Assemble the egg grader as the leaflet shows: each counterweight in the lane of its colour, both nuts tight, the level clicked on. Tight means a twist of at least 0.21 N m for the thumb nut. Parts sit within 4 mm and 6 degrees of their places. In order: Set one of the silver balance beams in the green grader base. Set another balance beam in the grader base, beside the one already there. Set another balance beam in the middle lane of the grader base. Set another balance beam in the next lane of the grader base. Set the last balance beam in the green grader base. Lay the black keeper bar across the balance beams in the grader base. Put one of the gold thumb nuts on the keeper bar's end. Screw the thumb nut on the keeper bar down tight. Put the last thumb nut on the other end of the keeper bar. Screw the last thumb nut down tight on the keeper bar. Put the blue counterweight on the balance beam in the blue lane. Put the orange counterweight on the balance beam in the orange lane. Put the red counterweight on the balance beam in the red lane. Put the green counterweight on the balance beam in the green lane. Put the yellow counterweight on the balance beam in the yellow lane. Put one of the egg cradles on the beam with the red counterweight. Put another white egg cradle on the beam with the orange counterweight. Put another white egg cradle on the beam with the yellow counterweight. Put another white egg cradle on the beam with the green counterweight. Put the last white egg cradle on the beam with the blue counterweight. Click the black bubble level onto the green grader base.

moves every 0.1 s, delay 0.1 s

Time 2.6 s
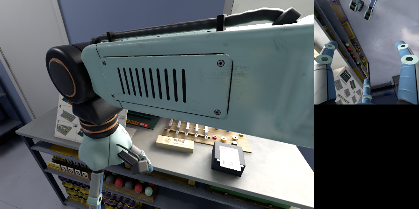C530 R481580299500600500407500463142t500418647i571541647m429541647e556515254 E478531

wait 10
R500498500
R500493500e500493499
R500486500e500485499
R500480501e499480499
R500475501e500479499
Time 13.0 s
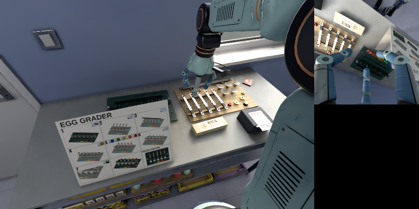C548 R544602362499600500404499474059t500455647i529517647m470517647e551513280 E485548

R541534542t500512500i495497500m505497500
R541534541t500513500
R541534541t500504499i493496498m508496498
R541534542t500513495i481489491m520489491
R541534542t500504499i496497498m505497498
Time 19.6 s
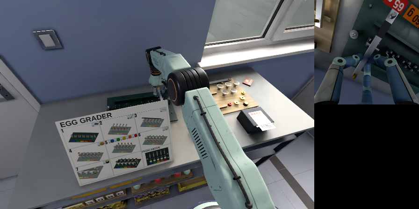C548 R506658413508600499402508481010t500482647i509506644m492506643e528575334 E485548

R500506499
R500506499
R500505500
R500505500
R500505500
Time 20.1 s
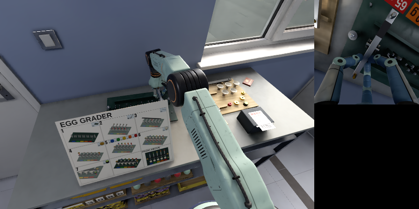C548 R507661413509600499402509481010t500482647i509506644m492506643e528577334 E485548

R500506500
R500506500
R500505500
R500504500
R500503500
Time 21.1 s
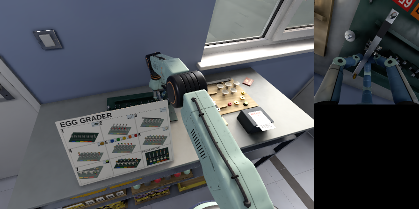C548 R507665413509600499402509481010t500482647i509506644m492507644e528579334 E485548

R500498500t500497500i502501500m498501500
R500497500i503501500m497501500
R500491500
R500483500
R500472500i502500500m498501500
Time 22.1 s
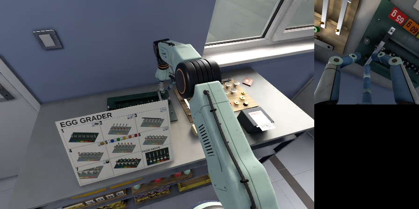C548 R518647413508600499402507480030t500475647i519512646m481512646e533566332 E485548

R560500501500498502500
R560500501500498502500
R562499501500498501500m499500500
R561500501500498501500
R561500501500498502500
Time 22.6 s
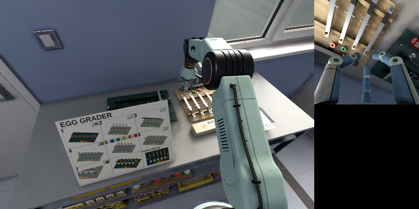C548 R551647414504600500403504476033t500475647i521512647m479512646e550559331 E485548

R561501501500498502500
R558503501
R554508501500499501500
R538518501500499501500
R523528501500499501500
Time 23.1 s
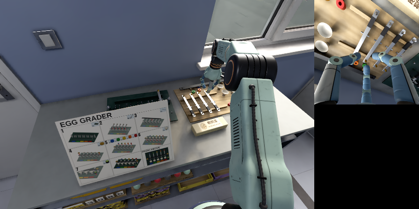C548 R582650415500600500404500473033t500475647i521512647m479512647e567562332 E485548

R509526501
R503519500
R500509499
hold
hold
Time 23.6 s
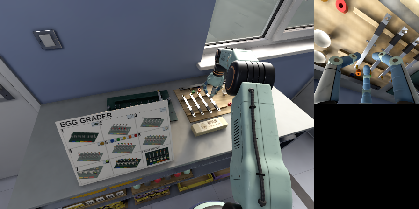C548 R586660415500600500404500473033t500475647i521512647m479512647e571569334 E485548

hold
R500508501
R501516501
R501519500
R500516500t500507500i495497500m505497500
R500510500t500511500m509495500
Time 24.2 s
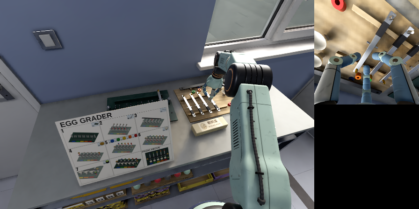C548 R586665415500600500404500473033t500475647i521512647m479512647e571572335 E485548

R500505500t500506500i495497500m506496500
R500502500t500505500i495497500m505497500
Rt500504498i497498498m503497498
R500502500t500509496i491494495m509494495
Rt500514493i487491492m514491491
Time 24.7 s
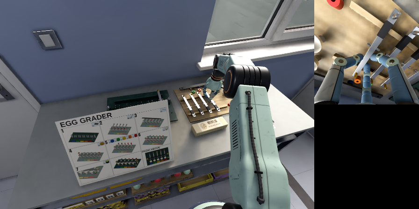C548 R586668415500600500404500473019t500483648i515509647m485509647e571573336 E485548

Rt500515493i487490492m514489491
Rt500515493i491491494m509490494
Rt500514493i496491496m503490497
Ri497491497m502490497
hold
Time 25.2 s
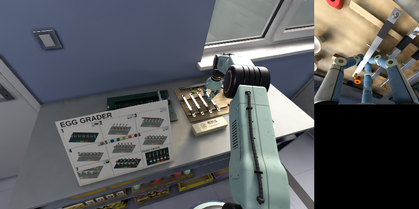C548 R586668415500600500404500473009t500484647i508508643m494508643e571574336 E485548

Ri498490497m502489497
R500499500
R500493500m501488497
R500483500
R500471500t500516492i499490497m500489497
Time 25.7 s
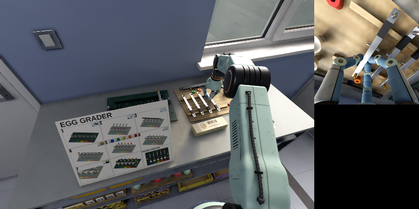C548 R586667415500600500404500473010t500483647i509507644m493507643e571573335 E485548

R497462500t500515493i492493494m508493494
R482460499500501499500
R464466498
R448479498500501499500m506492495
R440493498499501498500
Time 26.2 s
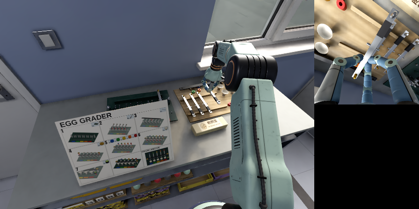C548 R578649414501600500404501473009t500483647i508508643m494508643e566562332 E485548

R437500497499502498500
R437500497
R438499497500502499500
R438500497i494492495m505491495
R438500497499501499500
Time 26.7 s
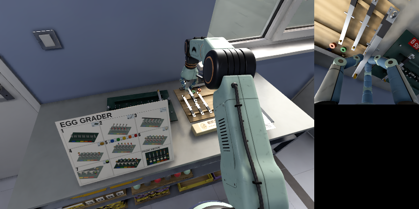C548 R545647413504600500403504477009t500483647i507508643m494508643e549558331 E485548

R437500497499502498500
R438501497500502498500
R438501497500502499500
R438501497500501499500
R442504497500501499500
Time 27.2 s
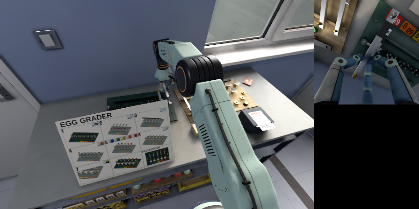C548 R511647411507600499402507480009t500483647i507507643m494508642e531565331 E485548

R459515498m504490496
R474525499500501500500
R489525500
R497519500
R500510500i493493495m507492495
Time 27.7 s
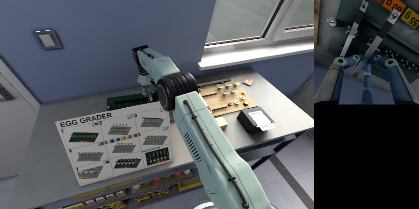C548 R491656409509600499402508481009t500483647i507507643m494507643e520579332 E485548

hold
R500500500
hold
hold
R500502500500500499500
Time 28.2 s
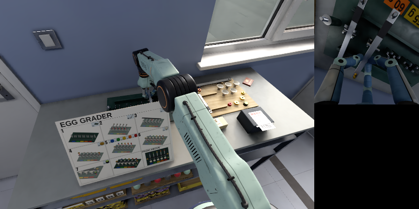C548 R491658409508600499402508481009t500483647i507508643m494508643e520580332 E485548

R500504500
R499506500500499499500
R499506500500499498500
R499506500
R500506500
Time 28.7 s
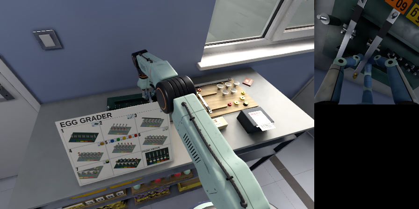C548 R491660409511599499402510480009t500483647i507508643m494508643e519583332 E485548

R500505500
R500505500
R500505500
R500506500
R500506500
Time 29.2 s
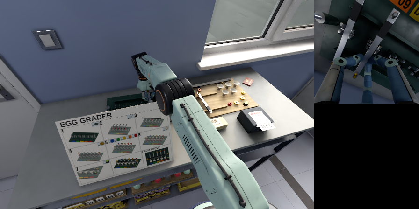C548 R491663409511599499403511480009t500483647i507508643m494508643e519585333 E485548

R500504500
hold
hold
R500500500t500509496i496495497m504495497
R500499500t500501500i499499500m501499500
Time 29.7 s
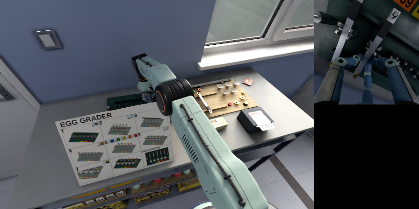C548 R491665410511599499403511480009t500483647i507508643m494508643e519586333 E485548

Rt500498500i502501500m498501500
R500498500t500497500i502501500m497501500
R500491500
R500482500
R501471500i501500500
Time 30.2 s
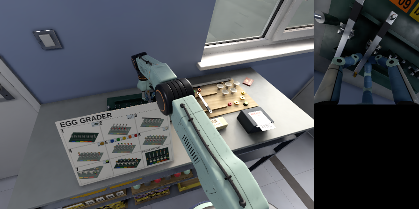C548 R491662409511599499403511480014t500480647i509509643m491509643e519585332 E485548

R504463500t500496499i508503502m492503502
R522468500500499501500i510503503m490503503
R542478500500499502500i509503503m490503503
R556488501500499502500i506501502
R562495501499498502500i503501501m496501501
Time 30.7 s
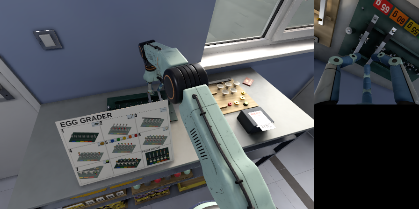C548 R503647410509600499403509479029t500476646i518512646m482512646e525570331 E485548

R562499501499498502500
R562500501500498502500
R563500500500498502500i501500500
R562500500500498502500
R562499501500499502500
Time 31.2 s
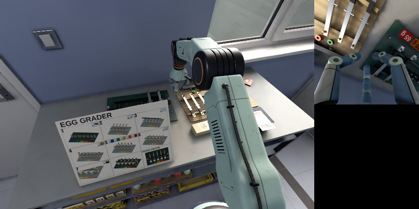C548 R537647410505600499403504476032t500476646i521512646m479512646e543557330 E485548

R562500501501499502500
R561502501501498502500
R557507501500498502500
R542518501
R525527500
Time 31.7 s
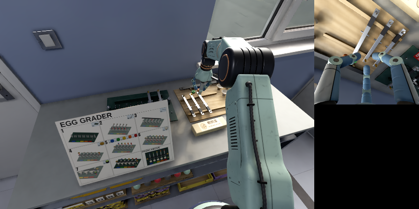C548 R569649411500600500404500473033t500476646i521512646m479512646e560557330 E485548

R510526500500500500500
R503520500
R500511500
hold
hold
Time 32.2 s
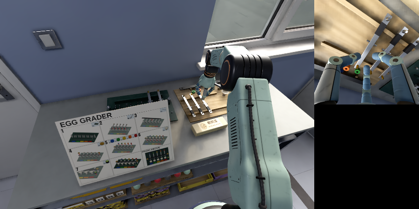C548 R573660411500600500404500473033t500476646i521512646m479512646e564562332 E485548

hold
R500508500
R500515500
R500518501
R500516501t500505500i495497500m504497500
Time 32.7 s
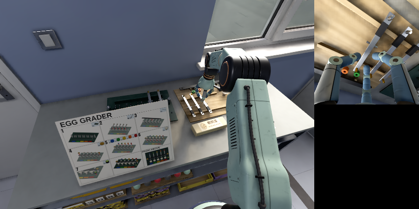C548 R573664411500600500404500473033t500476646i521512646m479512646e564564333 E485548

R500511500t500502500i498499500m501499500
Rt500505498i493496497m507496497
R500501499t500504500i496498500m504498500
hold
R500501500t500497501
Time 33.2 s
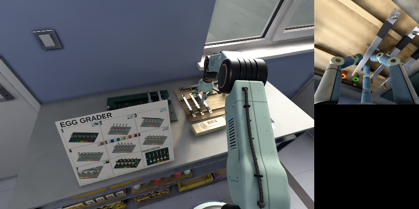C548 R573668411500600500404500473021t500481646i515509646m484509646e564567334 E485548

R500502500i501500500m503498500
Rt500502499i498498499m502499499
Rt500509497i492495496m507495496
Rt500514495i486492493m512493493
Rt500513495i485491492m513491492
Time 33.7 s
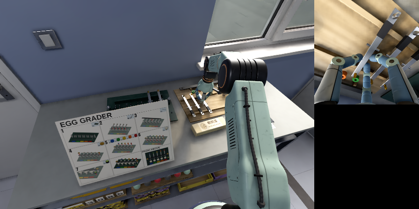C548 R573668411500600500404500473016t500482646i512508645m488508645e564567334 E485548

Rt500513495i490492494m510492494
Rt500514494i496492496m505492496
R500498500m504492497
R500492500t500514493i497491497
R500484500
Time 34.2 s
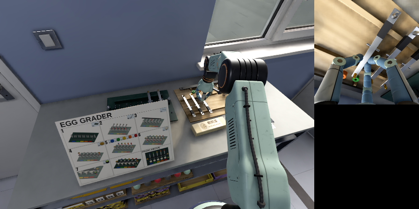C548 R573667411500600500404500473009t500482646i507507643m493507643e564567334 E485548

R500474500t500513494i492492494m507493495
R498466501
R486462502
R472464504500501499500
R458477507500502498500
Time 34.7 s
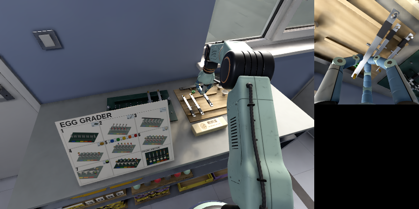C548 R569651412500600500404500473009t500482646i506507643m493507643e562559331 E485548

R447491509499502497500
R442499510499502497500
R442500510500503498500
R444501508500503498500
R446501508500502498500
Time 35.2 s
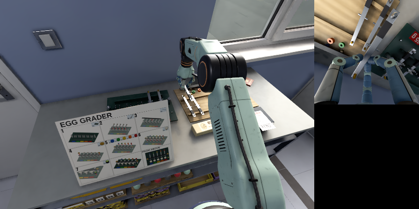C548 R541647416505600500403505478009t500482646i506507643m493507643e548562333 E485548

R454500507500501498500
R463500506500501498500
R474500504500501499500
R482501503500501500500
R491500502
